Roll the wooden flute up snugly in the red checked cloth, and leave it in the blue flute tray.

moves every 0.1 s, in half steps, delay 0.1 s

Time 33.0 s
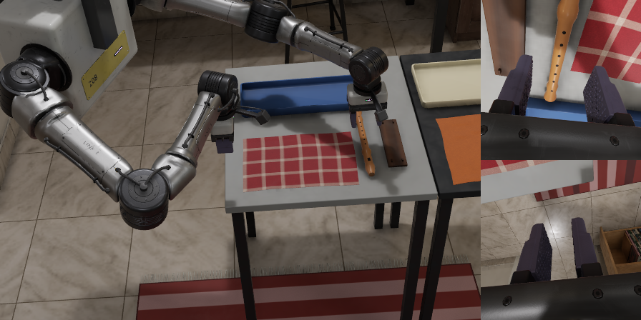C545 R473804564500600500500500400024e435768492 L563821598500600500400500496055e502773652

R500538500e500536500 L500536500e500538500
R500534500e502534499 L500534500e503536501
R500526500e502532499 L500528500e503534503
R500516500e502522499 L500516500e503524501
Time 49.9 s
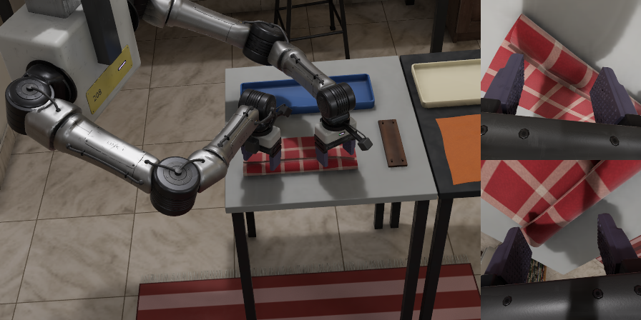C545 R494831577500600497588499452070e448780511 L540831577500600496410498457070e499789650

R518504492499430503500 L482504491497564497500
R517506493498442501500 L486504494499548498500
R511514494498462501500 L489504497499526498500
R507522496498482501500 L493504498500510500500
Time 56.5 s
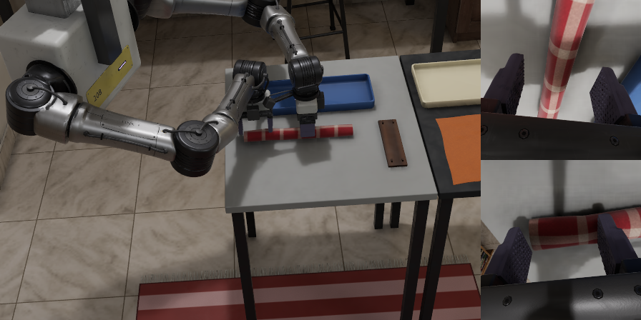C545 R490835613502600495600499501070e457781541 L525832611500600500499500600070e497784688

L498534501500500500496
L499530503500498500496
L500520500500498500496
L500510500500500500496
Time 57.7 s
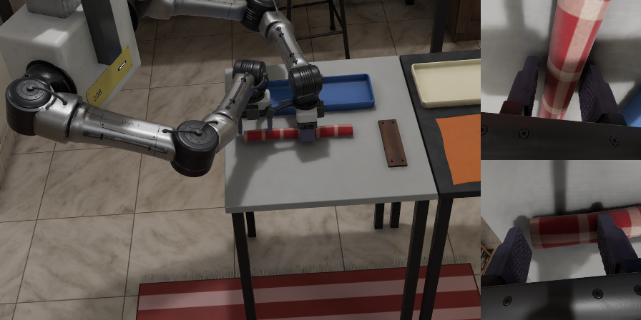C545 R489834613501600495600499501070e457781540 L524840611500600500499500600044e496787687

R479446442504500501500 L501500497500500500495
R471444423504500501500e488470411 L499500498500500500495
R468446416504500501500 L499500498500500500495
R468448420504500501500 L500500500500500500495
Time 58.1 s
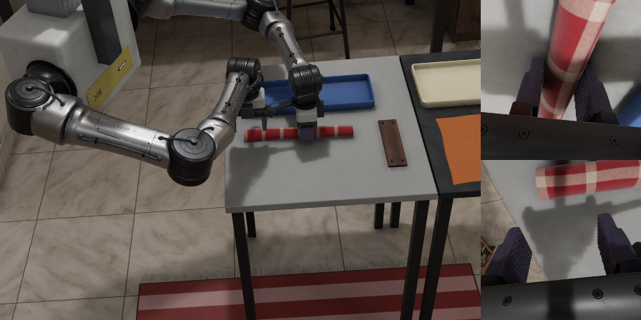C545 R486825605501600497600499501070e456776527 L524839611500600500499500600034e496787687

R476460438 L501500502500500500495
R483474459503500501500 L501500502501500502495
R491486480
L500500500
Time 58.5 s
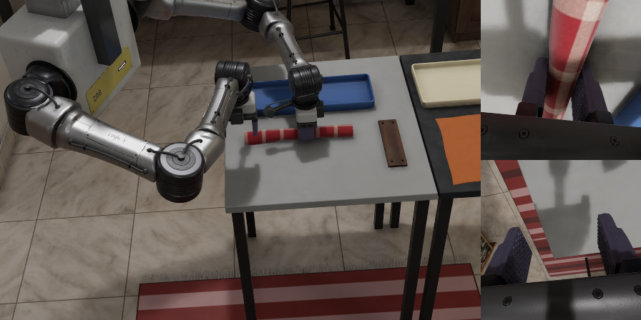C545 R480815589501600500600499501070e452772513 L524839611500600500499500600028e496787687

L500502500500500500495
hold
L500500500
hold
L501496502
L501486504
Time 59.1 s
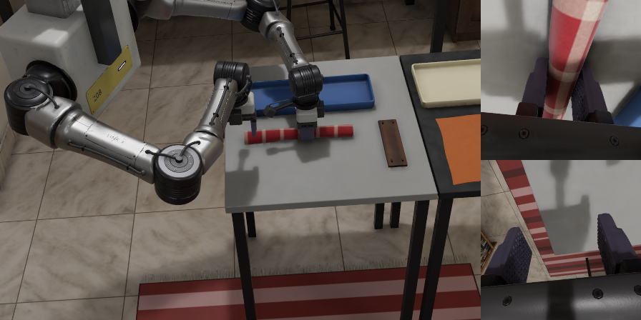C545 R479814588500600500600500501070e451772512 L524840611499600500499500600027e496787687

L503470510
L505454515
L507446529
L511446547
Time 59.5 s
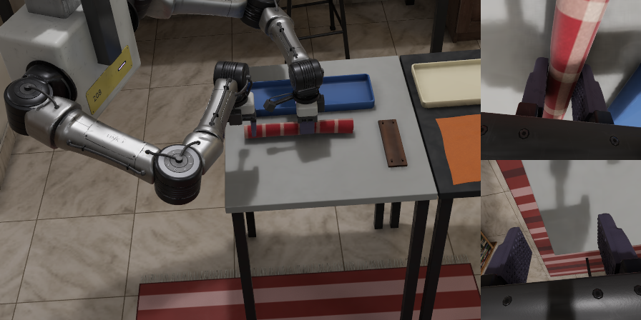C545 R479814588500600500600500501070e451772512 L525834612500600500499500600027e497784689

L516456568
L523468589
L524482601500498500500
L524494601e468470571
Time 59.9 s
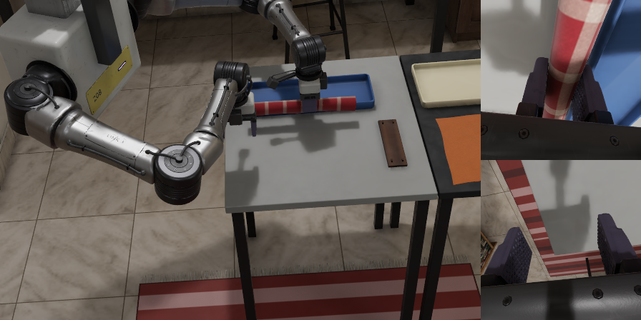C545 R479814588500600500600500501070e451772512 L528825626500600500499500600027e494778700

L522506594
L520514586
L515518571
L510514549
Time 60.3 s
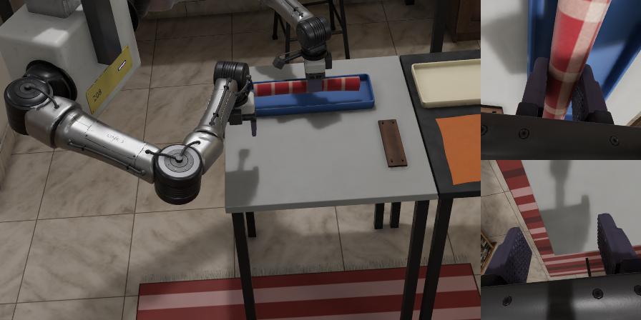C545 R480814589500600500600500501070e451772512 L533825645500600500499500600027e488774714

L507508527
hold
hold
hold
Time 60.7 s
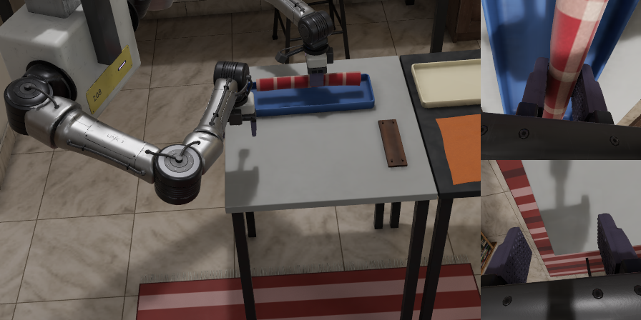C545 R479814588500600500600500501070e451772512 L534827653500600500499500600027e485773717

hold
L499510498
L501524496
L500538494
L501542491
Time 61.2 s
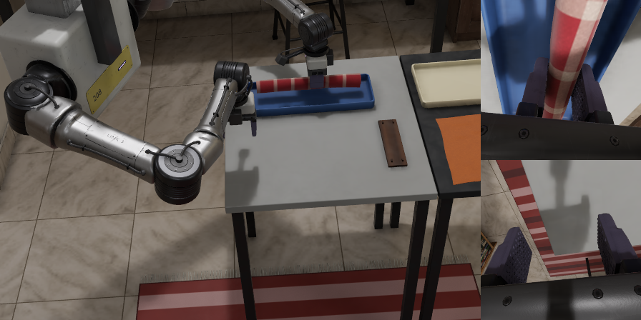C545 R480814589500600500600500501070e451772512 L534830652500600500498500600027e485774717

L501536491
L500528494
L501516496
L501510496
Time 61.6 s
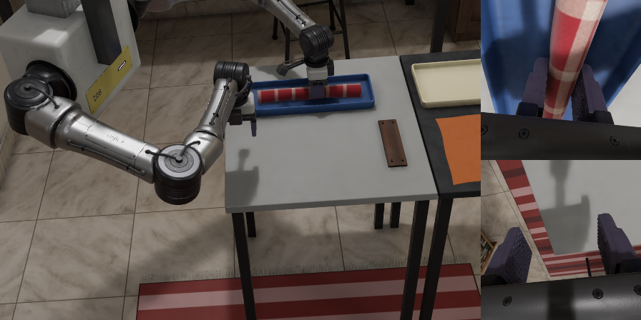C545 R479814588500600500600500501070e451772512 L534837651500600500498500600027e486777715

hold
hold
hold
L500502500500500500515
hold
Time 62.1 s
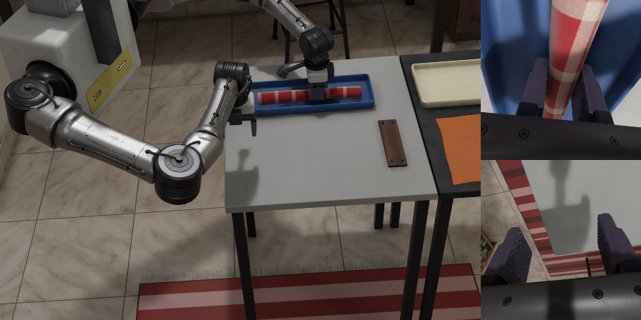C545 R479814589500600500600500501070e451772512 L534838650500600500498500600027e486778714

hold
hold
hold
hold
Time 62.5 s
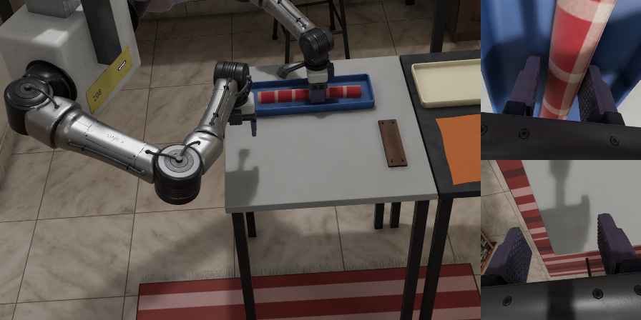C545 R479814588500600500600500501070e451772512 L534839650500600500499500600042e486778714

hold
hold
L500492500500500500526
L500480500
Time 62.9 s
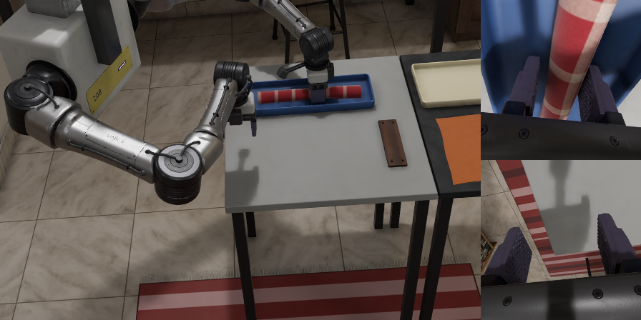C545 R479814588500600500600500501070e451772512 L534839650500600500499500600042e486778714

L500462500
L500446500
L500426500
L500412500
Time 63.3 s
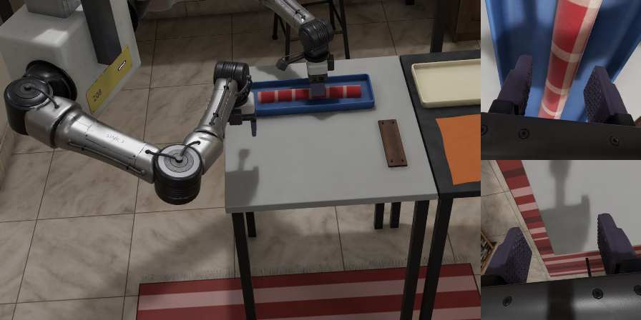C545 R479814588500600500600500501070e451772512 L534830650500600500498500600060e486775715

L500402500
L500406500
L500426500
L500452500e504478501
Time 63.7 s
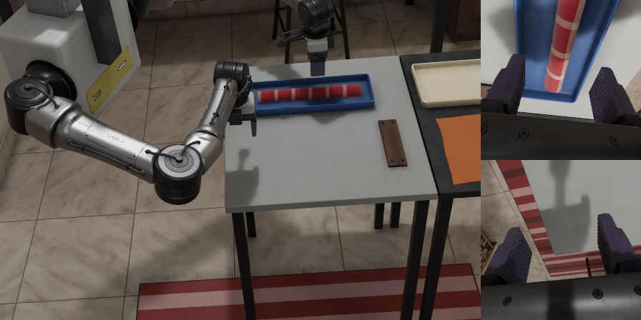C545 R480814589500600500600500501070e451772512 L534810650500600500499500600068e487769716

L500478500
L500492500
hold
hold
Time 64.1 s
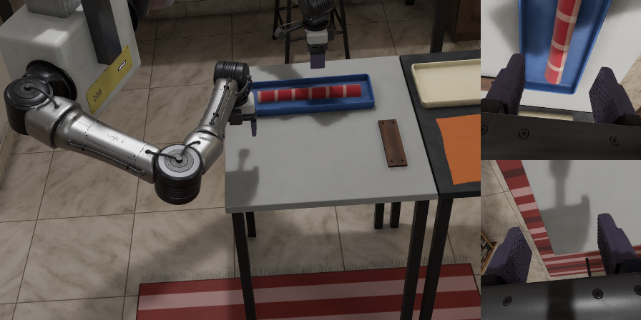C545 R480814588500600500600500501070e451772512 L534806650500600500499500600068e487766717

hold
hold
hold
hold
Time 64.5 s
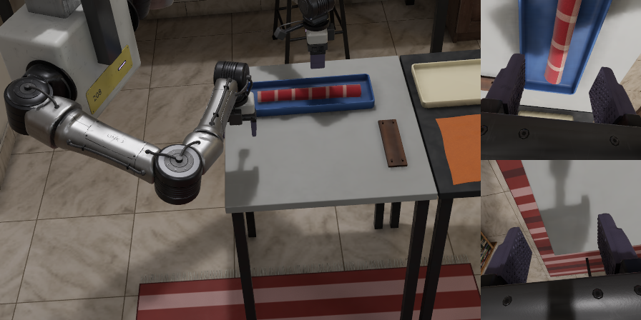C545 R479814588500600500600500501070e451772512 L534806650500600500499500600068e487766717

hold
hold
hold
hold
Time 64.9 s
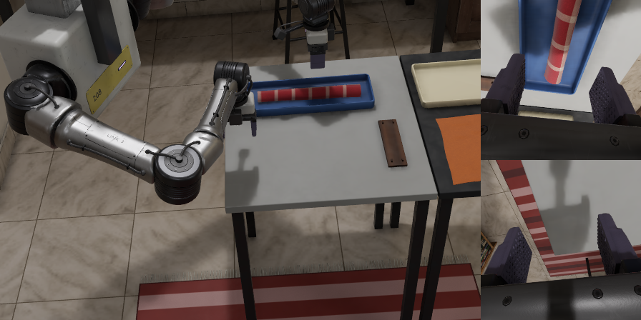C545 R479814588500600500600500501070e451772512 L534806650500600500499500600068e487766717

done
